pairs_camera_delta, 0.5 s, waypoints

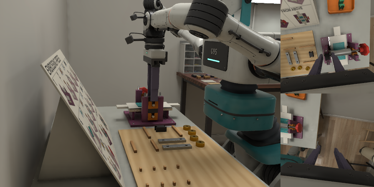R 47 -154 1329, -1 98 21, -19 -21 96, 60. L 43 10 997, -2 98 21, -19 -21 96, 38. Base. Camera 1122, 2 -98 -21

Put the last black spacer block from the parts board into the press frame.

R: position x=+0 y=+0 z=+0 rotation rx=-0.1 ry=+0.0 rz=+0.1 | L: position x=+2 y=-37 z=-13 rotation rx=+0.0 ry=+0.0 rz=+0.1 | base forward=+0 left=+0 turn_left=+0.0
